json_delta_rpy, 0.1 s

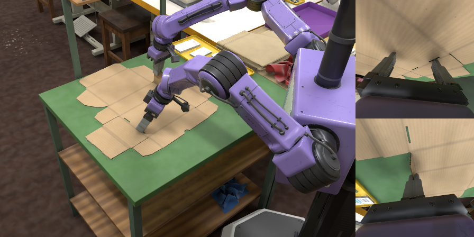R 610 -287 67, 18 -10 -98, 49 87 1, 2. L 578 -55 20, 47 -2 -88, 4 100 -1, 94. Base. Camera 226 894 884, 18 -74 -65, -96 -26 3

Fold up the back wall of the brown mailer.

{"right": {"position": {"x": 2.5, "y": 3.3, "z": 0.0}, "rotation": {"roll": -0.1, "pitch": 0.1, "yaw": 1.6}, "grip": 0.00}, "left": {"position": {"x": 0.7, "y": -0.6, "z": 2.2}}}
